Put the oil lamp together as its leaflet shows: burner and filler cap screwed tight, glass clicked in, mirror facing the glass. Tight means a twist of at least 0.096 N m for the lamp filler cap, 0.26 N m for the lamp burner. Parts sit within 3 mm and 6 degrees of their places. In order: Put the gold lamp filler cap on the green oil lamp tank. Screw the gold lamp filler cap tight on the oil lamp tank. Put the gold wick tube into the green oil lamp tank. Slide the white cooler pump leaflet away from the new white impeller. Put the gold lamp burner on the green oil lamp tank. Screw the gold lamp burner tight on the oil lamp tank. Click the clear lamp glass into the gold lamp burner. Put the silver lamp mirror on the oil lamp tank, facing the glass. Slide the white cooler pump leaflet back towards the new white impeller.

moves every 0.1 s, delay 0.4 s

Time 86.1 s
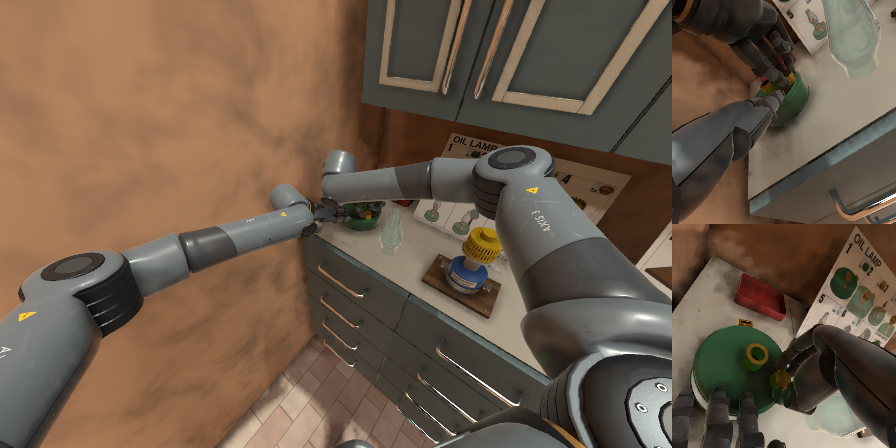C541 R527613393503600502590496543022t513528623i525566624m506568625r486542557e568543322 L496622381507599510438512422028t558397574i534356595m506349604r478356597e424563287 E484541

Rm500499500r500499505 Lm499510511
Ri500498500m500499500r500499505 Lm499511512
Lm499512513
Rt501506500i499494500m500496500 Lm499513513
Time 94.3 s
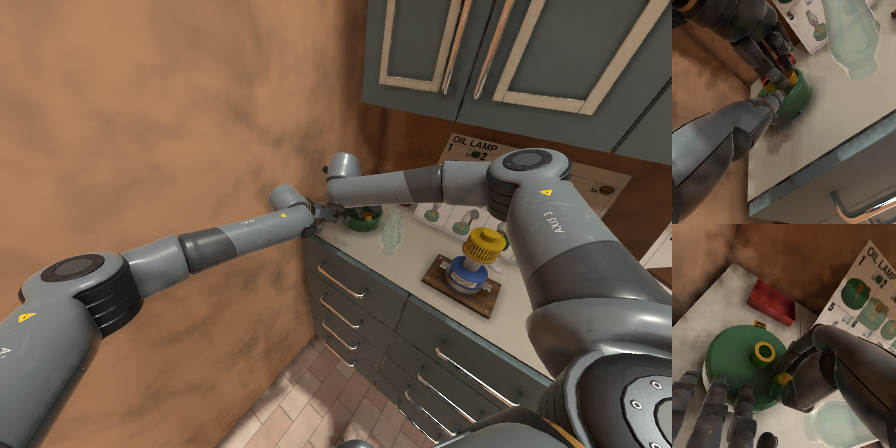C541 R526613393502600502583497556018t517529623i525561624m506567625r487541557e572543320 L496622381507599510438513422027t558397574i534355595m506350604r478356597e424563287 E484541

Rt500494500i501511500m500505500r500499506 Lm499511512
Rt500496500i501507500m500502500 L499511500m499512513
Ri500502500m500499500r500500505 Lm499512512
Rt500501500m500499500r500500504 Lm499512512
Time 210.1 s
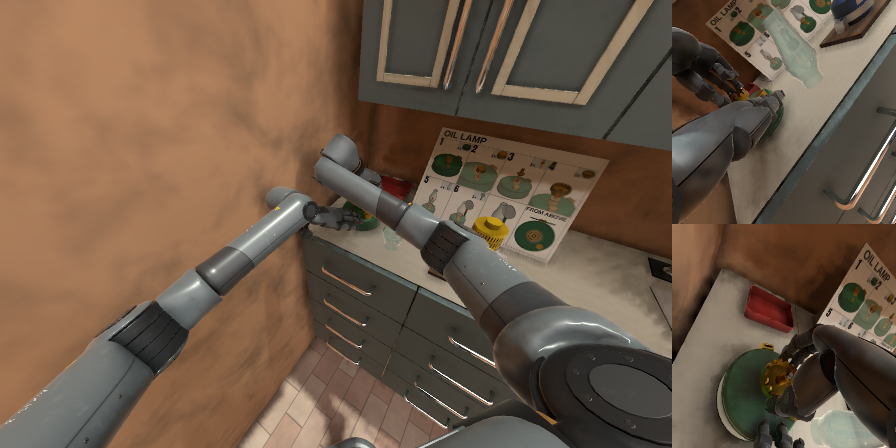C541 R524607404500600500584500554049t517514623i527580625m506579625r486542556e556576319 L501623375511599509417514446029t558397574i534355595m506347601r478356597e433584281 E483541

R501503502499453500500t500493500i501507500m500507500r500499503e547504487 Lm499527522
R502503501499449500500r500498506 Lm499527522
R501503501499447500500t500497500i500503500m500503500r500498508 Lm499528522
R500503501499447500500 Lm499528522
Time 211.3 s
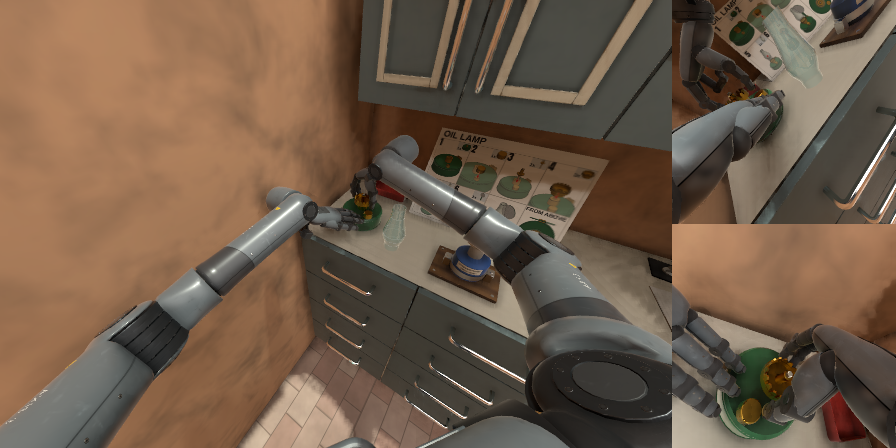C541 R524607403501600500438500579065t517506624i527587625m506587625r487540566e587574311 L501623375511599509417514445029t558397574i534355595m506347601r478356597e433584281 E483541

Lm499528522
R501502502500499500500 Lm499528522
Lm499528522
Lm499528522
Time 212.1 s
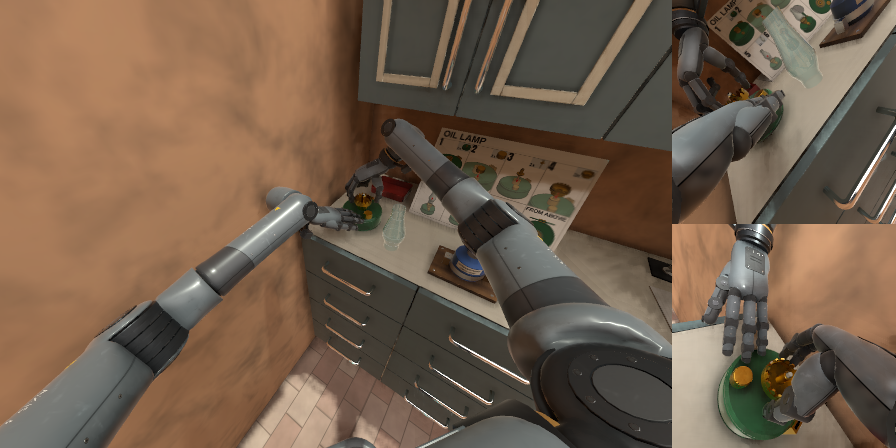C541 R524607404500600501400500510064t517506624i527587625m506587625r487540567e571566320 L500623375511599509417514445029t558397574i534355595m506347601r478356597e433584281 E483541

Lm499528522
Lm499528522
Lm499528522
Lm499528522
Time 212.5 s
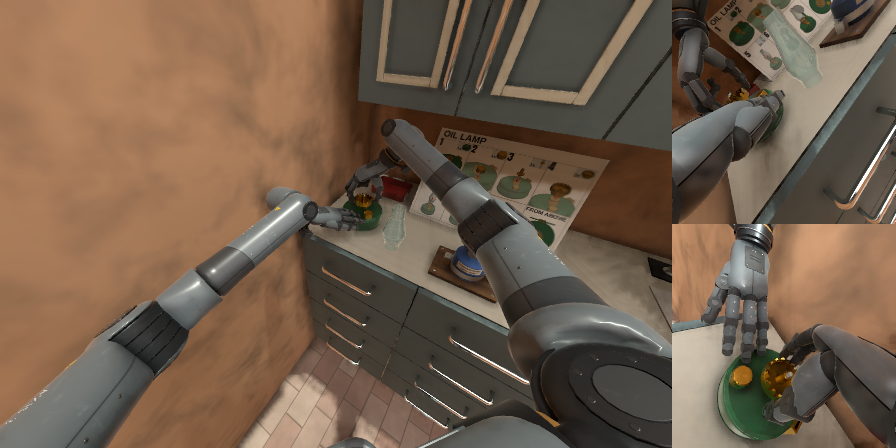C541 R525607404500600501400500510064t517506624i527587625m506587625r487540567e571566320 L501623375511599509417514445029t558397574i534355595m506347601r478356597e433584281 E483541

R500502502t500506500i500495500m500494500 Lm499528522
R500502502499501500500t500511500i499489500m500488500 Lm499528522
R500502503499503500500t500511500i499489500m500488500 Lm499528522
R500502503500504500500t500499500i500501500m500499499 Lm499528522
R501502503500514500500t501515498i500496499m500494497r500500498 Lm499528522
R501503503500529500500t502531494i499489498m500487496r500500497 Lm499528522
R500503502500539500500t504539489i499482497m500483495 Lm499528522
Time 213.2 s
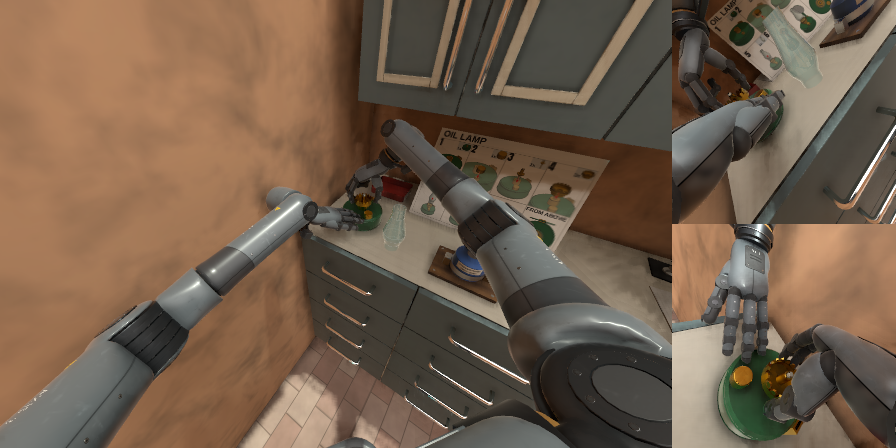C541 R525607403500600500401500510055t517511624i527583625m506583625r487540567e571566320 L501623375511599509417514445029t558397574i534355595m506347601r478356597e433584281 E483541

R499502502500542501500t503537490r500500497 Lm499528521
R499502502500542501500t504540488i498477496m500478494r500500497 Lm499528521
R498502503500542501500t504539488 Lm499528521
R498502503500543500500r500500497 Lm499528521
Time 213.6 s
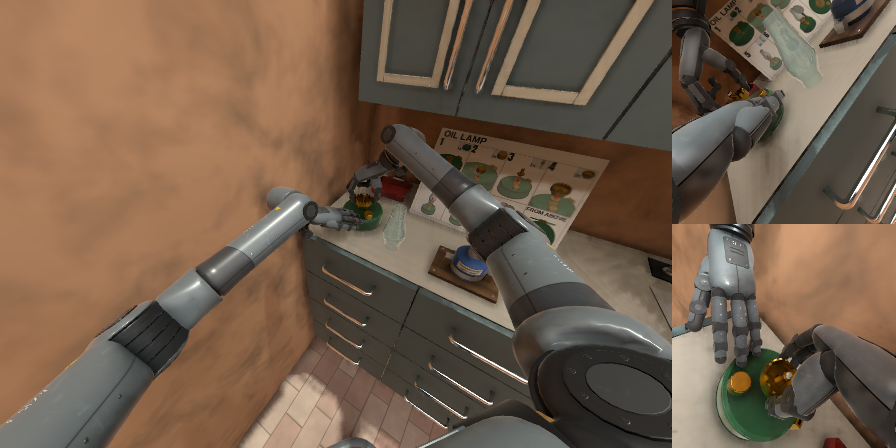C541 R525607404501600500406500533050t517514624i527581625m506580624r487540565e578569316 L501623375511599509417514446029t558397574i534355595m506347601r478356597e433584281 E483541

R498502503500543500500i498479496m500479495e495505501 Lm499528521
R498502503500532501500t505538489i498480496m500481495r500501497 L496517498m499528522
R499501503500515501500t506536490i499482497 Lm499528522
Rt506534491i499483497m500482495r500501498 Lm499528522
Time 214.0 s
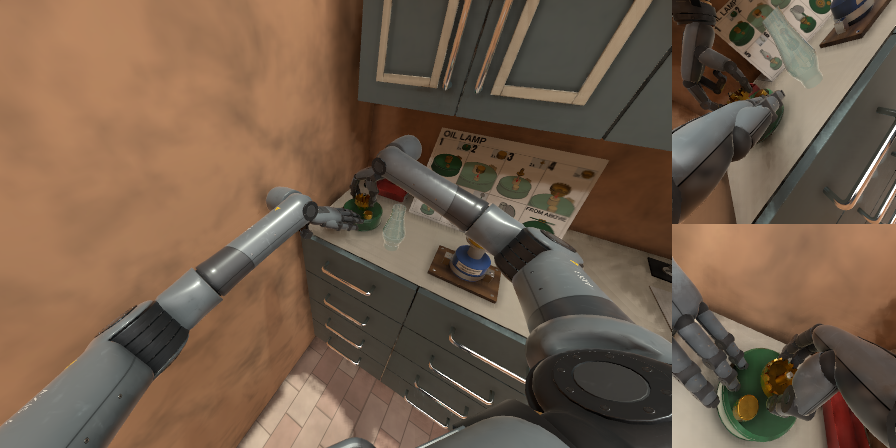C541 R524608403500600500442500582049t515515624i527580625m506580624r487540561e587574311 L501623375511599509417514445029t558397574i534355595m506347601r478356597e433584281 E483541

R499502503t506533492m500483496r500501498 Lm499528522
Rt506532492i499484497m500484496 Lm499528522
R499502503500501500500t506539489i498480497m500480495r500501499 Lm499528522
R499502503500504500500t506540487i498479496m500479494 Lm499528522
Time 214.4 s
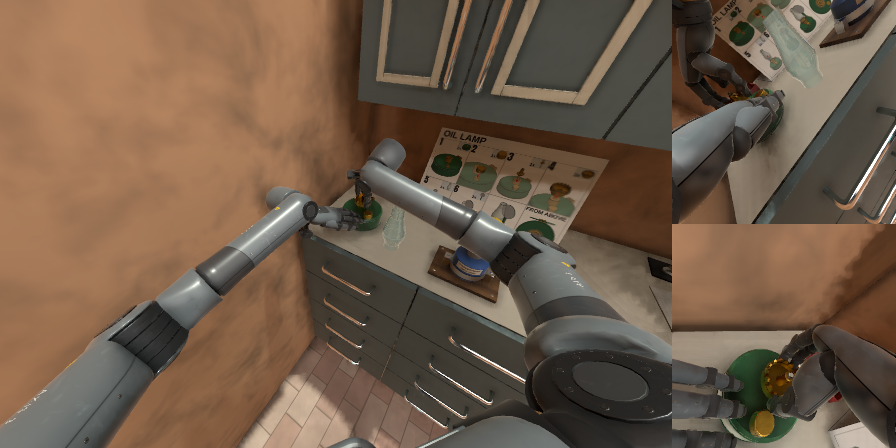C541 R524607403500600501484499599049t515514624i527580625m506580625r487541558e586576311 L501623375511599509417514445029t558397574i534355595m506347601r478356597e433584281 E483541

R499502503499508500500t506541487r500501500 Lm499528522
R499502503499511500500 Lm499528522
R498502503500512500500 Lm499528522
R498502503500513500500 Lm499528522
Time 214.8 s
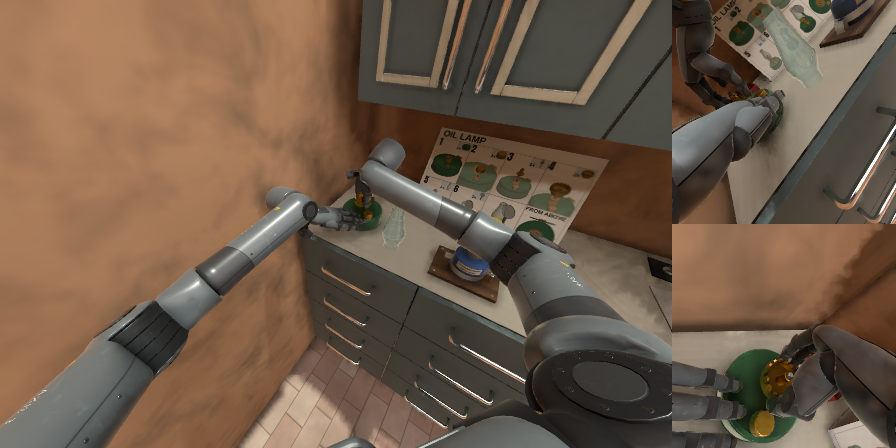C541 R524607404500600501485499599049t516514624i527580625m506580625r487542556e585576311 L500623375511599509417514445029t558397574i534355595m506347601r478356597e433584281 E483541

R499502503499513500500 Lm499528522
R499502503499513500500 Lm499528522
R499502503500512500500 Lm499527522
R500502503500512500500 L497517498m499527522
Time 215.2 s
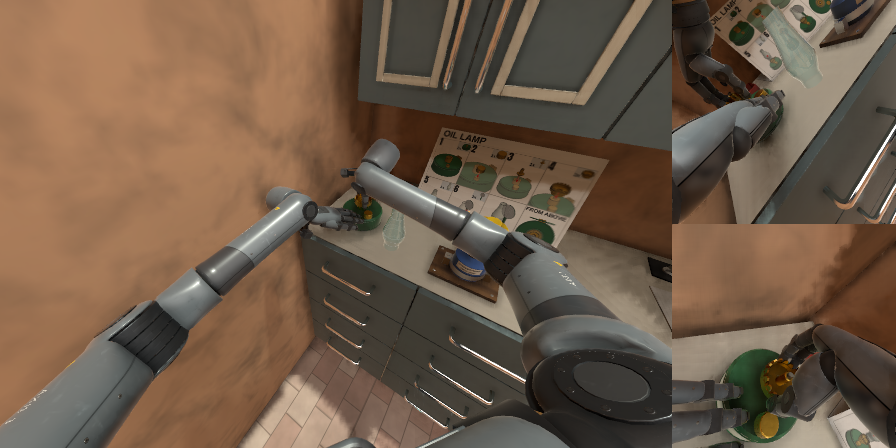C541 R524608404500600501499499600049t516514624i527580625m506579625r486543556e583577312 L500623375511599509417514445029t558397574i534355595m506347601r478356597e433584281 E483541

R500501503499513500500 Lm499527522
R499501503499513500500 Lm499527522
R499502503500513500500 Lm499528522
R500501503500513500500t509541487 Lm499528523
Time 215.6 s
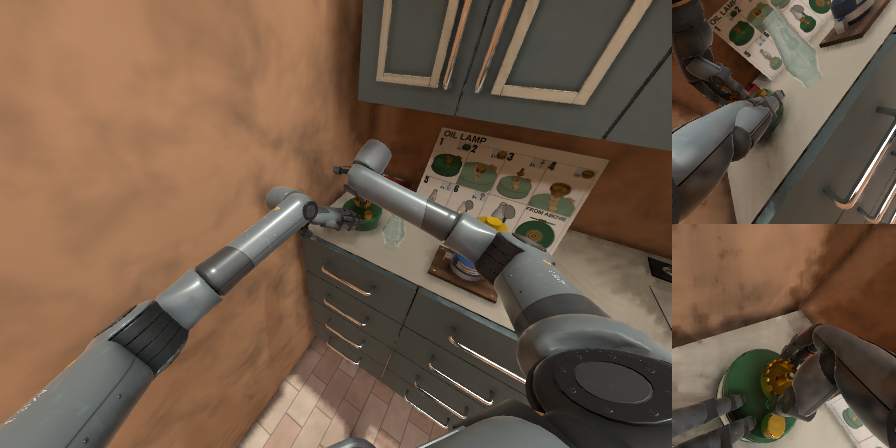C541 R524608404500600501517499598049t515514623i527580625m506580625r486543556e580578313 L500623375511599509417514445029t558397574i534355595m506347601r478356597e433584281 E483541

R500501503499514500500 Lm499528523
R499501503499514500500 Lm499528523
R499501503500512500500t511541487 Lm499528522
R499501503500508500500e494496503 Lm499527522
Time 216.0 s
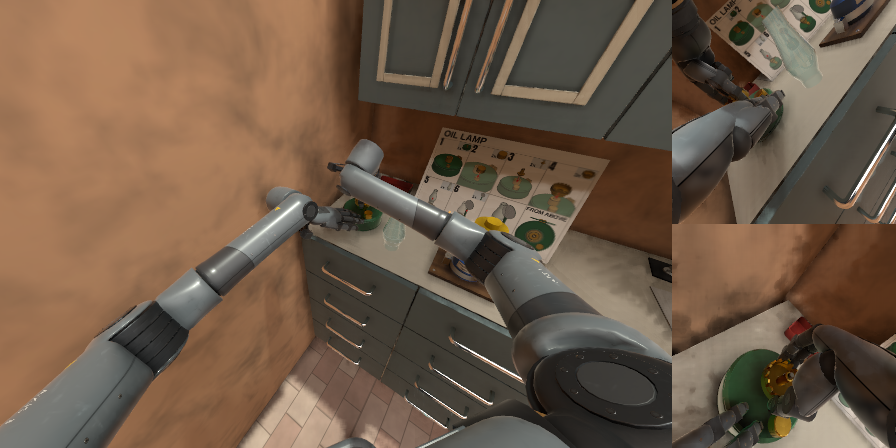C541 R524608404500600501535499594048t513515623i527579625m506580625r486543556e576578314 L501623375511599509417514445029t558397574i534355595m506346601r478356597e433584281 E483541

R500502503499498500500t514541487 L500502502500500500500m499527522
Lm499527522
R500502502 Lm499525517
Lm499520513
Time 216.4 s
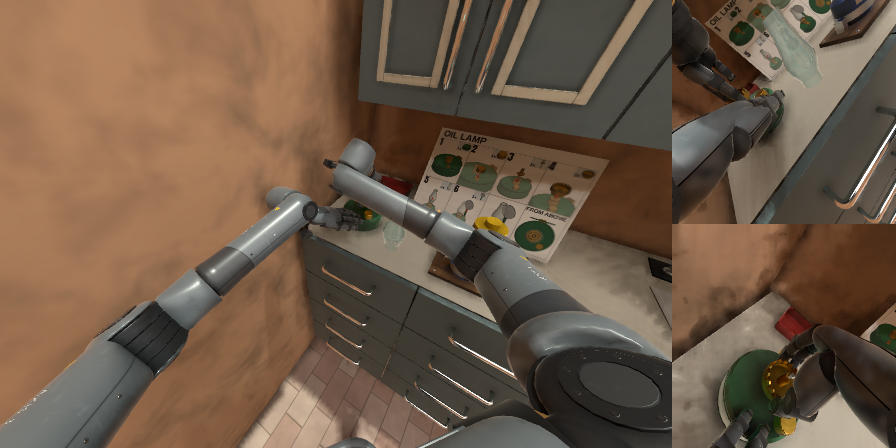C541 R524608404500600501550499586048t512515623i526579625m506580625r486543556e571578316 L501623375511599509417514446029t558397574i534355595m506347601r478356597e433584281 E483541

Lm499517511
R500501502500500500500 L498510499m499515510
Lm499514509
Lm499513509
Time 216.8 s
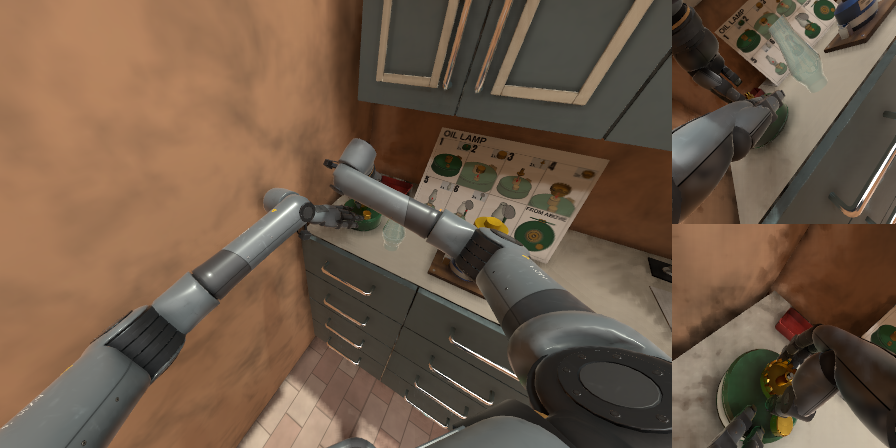C541 R524608403500600500548500588049t516514624i526579625m506579625r486543556e572578315 L501621375515598513418519446024t558397574i534355595m506357612r478356597e432585279 E483541

R499501502 Lm499511508
Rt506532492i499485497m500485496 Lm499510507
Rt502511499i499495499m500495499 Lm499509507
R498502502500502500500t500499500i500501500m500501500 L498508499m499508506
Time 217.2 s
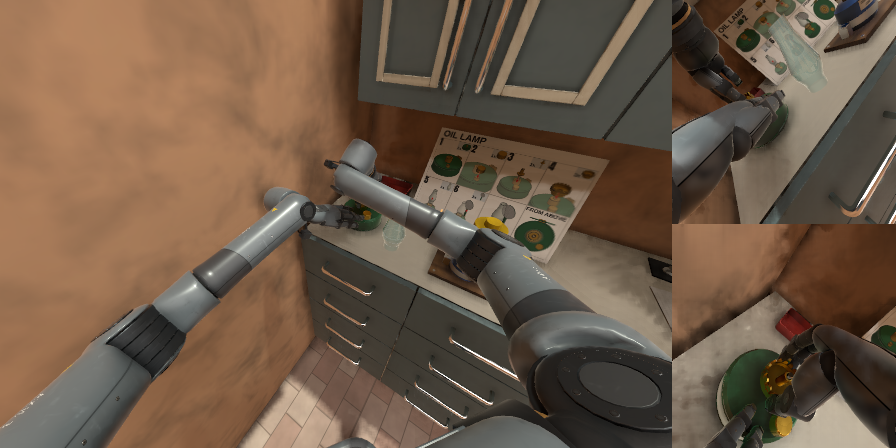C541 R524608403500600500547500588048t517514624i526579625m506579625r486543556e573578315 L501621375514598512418519446024t558397574i534355595m506357611r478356597e432585280 E483541

Ri500501500m500501500 Lm499507506
Rt501499500i500502500m500501500 Lm499507505
Rt501499500i500502500m500502500 Lm499506505
Rt501495500i500505500m500505500r500499502 Lm499505505
R500501501t501489499i501510500m500511499r500499505 Lm499503503
R501501501t500487499i501514500m500515499r500499505 L500506500m499504503
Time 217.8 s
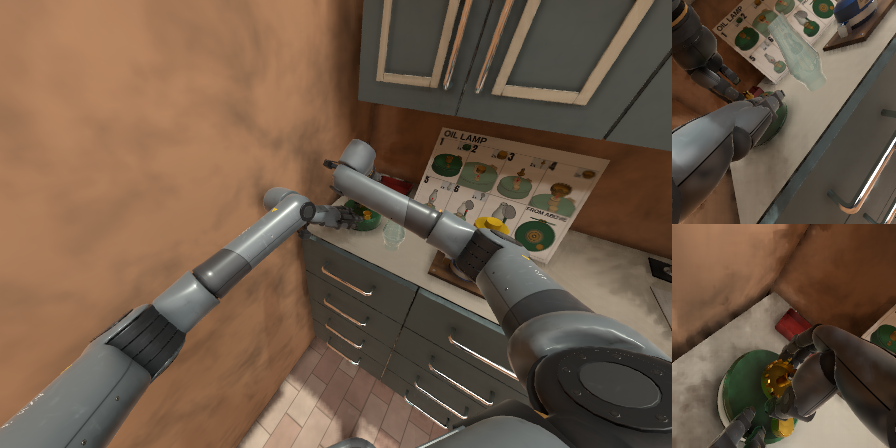C541 R524608404500600501549499587053t516511624i527581625m506581625r486543556e572578315 L501621375513598512418518446025t558397574i534355595m506354609r478356597e432585279 E483541

Rt500488500i501514500m500513500r500499505 Lm499501500
Rt500493500i501507500m500506500r500499505 L501505500m499502502
R501501501i500501500r500499504 Lm499502502
Rm500499500r500499503 Lm499503503
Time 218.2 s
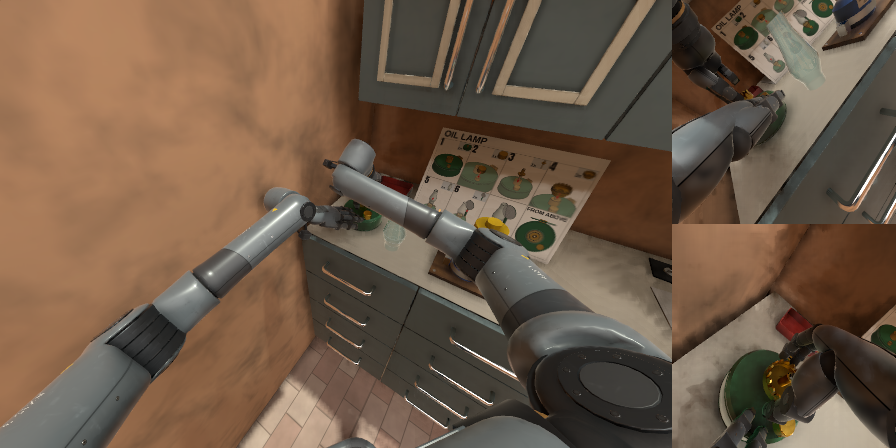C541 R524608404500600501549499587068t517504623i527589625m506589624r487542560e572578315 L501622375513598511418517446026t558397574i534355595m506352607r478356597e432585279 E483541

Rt500501500 Lm499502502
L500503500m499501501
Rr500500501 Lm499500501
R500499501 L500500500m499501501
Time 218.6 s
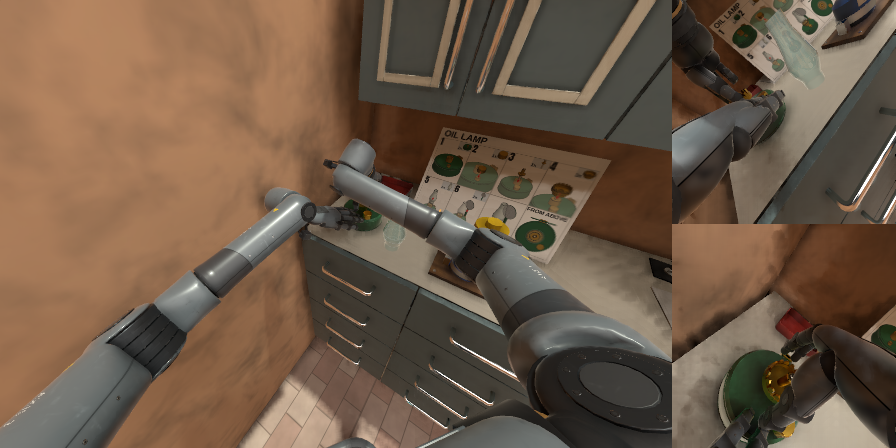C541 R524608403500600501549500587086t517495623i528597625m506598624r487540566e572578315 L501622374512599511418516446028t558397574i534355595m506350604r478356597e432585279 E483541

R499491501 L500489500m499501502
R500483500 L499478498m499502502
R502476496502501501500 L498470492m500499499
R506474491505503502500 L496470485
R511473485509506505500 L494480479501497498500m500498498
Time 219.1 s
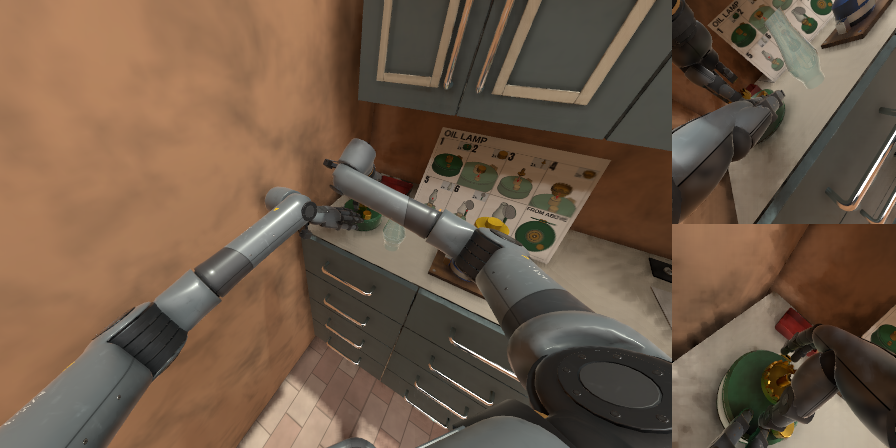C541 R524607403500600500549500587085t517496623i528597625m506598624r487540567e572578315 L501622374512599510417515446028t558397574i534355595m506348603r478356597e433584279 E483541

R515475480512507507500 L494493474502494496500
R519473475513509509500 L491507466503488493500
R521470470513509511500e533507479 L488516458504483491500
R521470467512510513500e532507477 L481517449503479493500
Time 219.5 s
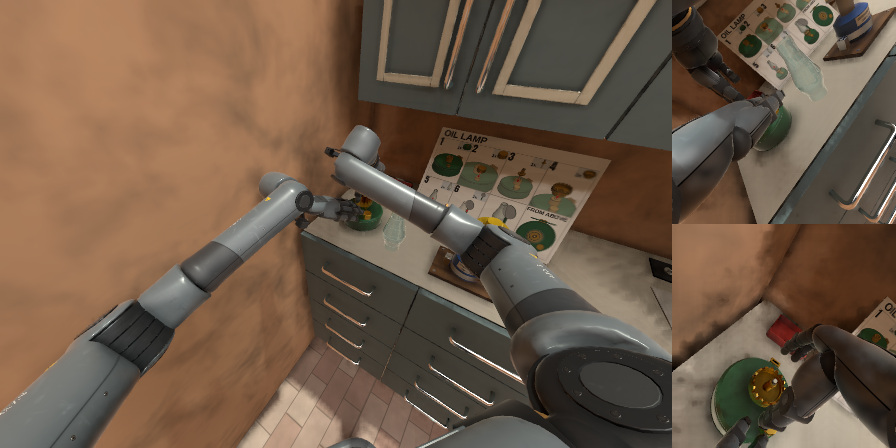C541 R525597401498600506551496586085t517496623i528597625m506598624r487540567e574576315 L499610370511599510418515445028t558397574i534355595m506348603r478356597e429582279 E483541

R522472466511511514500 L474511444500476497500
R522478465509512514500 L468506444496477502500
R522484465509514515500 L465504446494479505500
R520493466508515514500 L466504449493483506500
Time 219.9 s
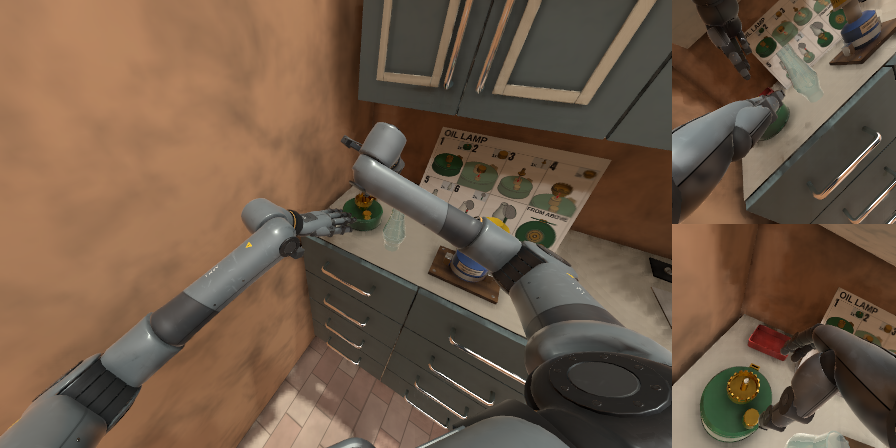C541 R533585391485595526563489577085t517496623i528597625m506598624r487540567e587579307 L495614355519597518432526431029t558397574i534355595m506347602r478356597e417595265 E483541

R518502466508515512500e512519472 L468505451494486505500
R515512467508515510500e511520469 L472505456495490504500
R512521468509516509500e509521467 L477504463496493503500
R508531471509515508500e508520464 L483504472498495502500
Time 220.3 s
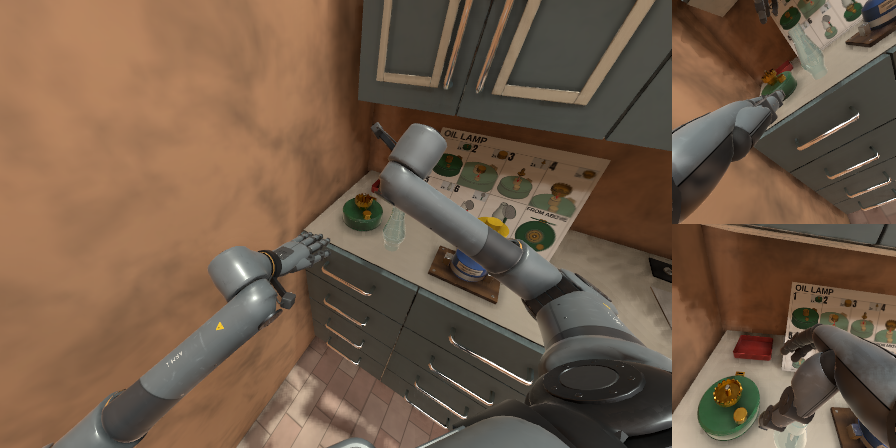C541 R543576377472585544578494562085t517496623i528597625m506598624r487540567e597585296 L481616331510598519458522412029t558397574i534355595m506347602r478356597e410608242 E483541

R505539474509513506500e508518462 L488504481498497502500
R503542477509511504500e503517463 L494503490
R500542480508509502500e494524462 L498501497
R498539485507507501500e486527463
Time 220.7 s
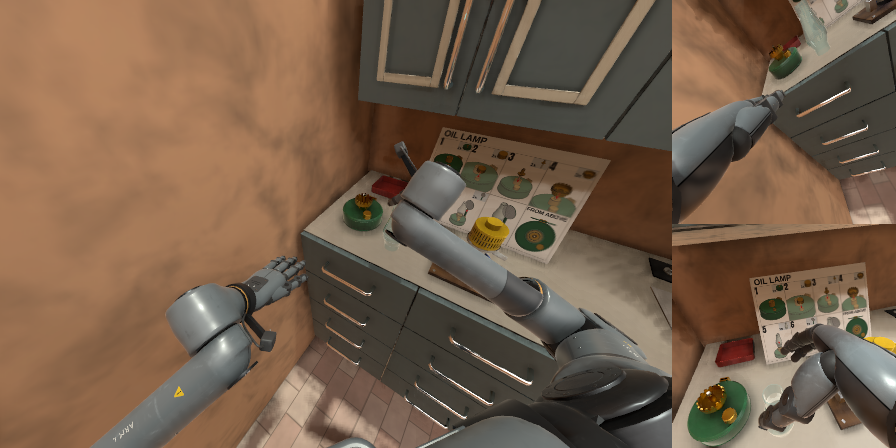C541 R549581364471574561591500542085t517496623i528597625m506598624r487540567e602593283 L470617314504599515470515406029t558397574i534355595m506347602r478356597e404609225 E483541

R497535488505505501500e483526464 L499500500500500500500
R497529489504504501500e485520469
R498524491504503500500e491512477
R499518493504502500500e497504485
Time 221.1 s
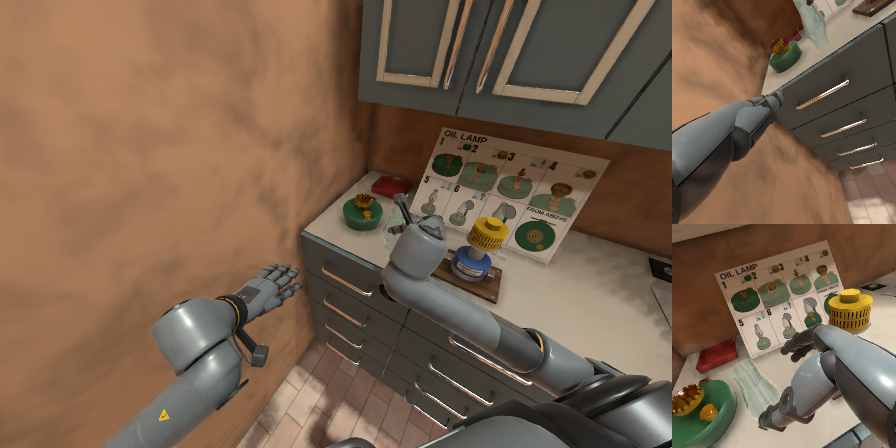C541 R550598355478564574596501528085t517496623i528597625m506598624r487540567e603602267 L468618310503599514472514405029t558397574i534355595m506347602r478356597e402608219 E483541

R499515495e500501491
R499508497501501501500e500500496
hold
R500500500
